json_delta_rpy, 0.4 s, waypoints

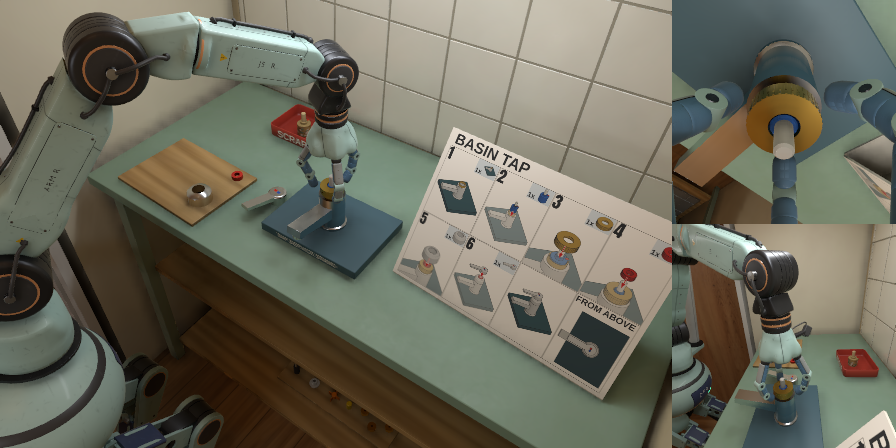R 480 -244 125, 0 0 -100, 34 -94 1, 59, tips 0 -37 147, 32 18 147, -32 19 147. Base. Camera -186 -751 823, 58 43 -69, 60 -80 0

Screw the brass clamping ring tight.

{"arm": {"position": {"x": 0.1, "y": -0.1, "z": 0.0}, "rotation": {"roll": -0.2, "pitch": 0.4, "yaw": 54.8}, "thumb": {"thumb_x": 0.0, "thumb_y": -0.1, "thumb_z": 0.0}, "index": {"index_x": 0.3, "index_y": 0.1, "index_z": 0.1}, "middle": {"middle_x": -0.1, "middle_y": -0.7, "middle_z": 0.3}}}
